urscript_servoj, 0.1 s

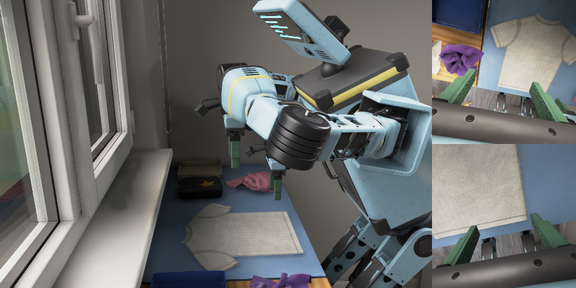R joints 128 12 -113 135 84 -67 122, 267 -41 868, 0 0 -100, 0 -100 0, 84. L joints 128 45 -79 118 -73 103 -104, 414 184 1068, 0 0 -100, 0 -100 0, 89. Torso joints 410. Base. Camera 474 1174 1416, -1 -95 -30, -100 2 -3
servoj([2.2388, 0.2165, -1.9802, 2.3569, 1.4609, -1.1726, 2.1211]) # right
rq_move(60) # right
servoj([2.2402, 0.7804, -1.3864, 2.0559, -1.2775, 1.7894, -1.8161]) # left
rq_move(50) # left
set_torso([0.410])
set_base([0.000, 0.000, 0.0000])

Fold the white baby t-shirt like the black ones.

servoj([2.2110, 0.1037, -1.9534, 2.2758, 1.4705, -1.1781, 2.1585]) # right
rq_move(68) # right
servoj([2.1952, 0.8094, -1.4606, 2.0725, -1.3586, 1.7148, -1.8539]) # left
rq_move(57) # left
